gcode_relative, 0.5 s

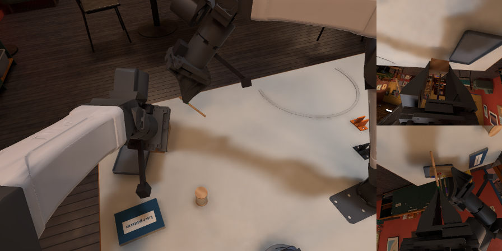R 381 41 179, 8 62 -78, -98 21 6, 3. L 346 146 81, 50 -32 -80, 51 86 -2, 39. Camera -18 169 544, 64 -20 -74, -36 -93 -6

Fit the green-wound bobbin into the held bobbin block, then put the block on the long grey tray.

T1 G91 G1 X16.1 Y21.7 Z23.0 A6.4 B-7.5 C10.8 S0.0
T2 G91 G1 X0.0 Y0.0 Z0.0 A0.0 B0.0 C0.0 S29.4
